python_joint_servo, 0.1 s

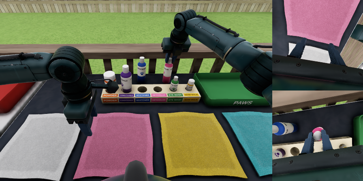R joints 87 16 -74 46 69 -80 23, 698 -168 160, 36 3 -93, 9 -100 1, 21. L joints 94 45 -91 125 93 -90 -10, 355 142 129, 0 0 -100, -100 0 0, 60. Torso joints 347. Base. Head 0 42. Camera 113 0 481, 74 0 -67, 0 -100 0
right.servo_j([1.520, 0.283, -1.289, 0.802, 1.198, -1.391, 0.402])
right.gripper.move(0.021)
left.servo_j([1.632, 0.785, -1.582, 2.183, 1.624, -1.573, -0.172])
left.gripper.move(0.060)
torso.move(0.347)
base.move(0.000, 0.000, 0.000)
head.move(-0.001, 0.731)

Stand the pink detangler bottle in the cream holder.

right.servo_j([1.562, 0.265, -1.275, 0.776, 1.204, -1.434, 0.388])
right.gripper.move(0.016)
head.move(-0.004, 0.733)
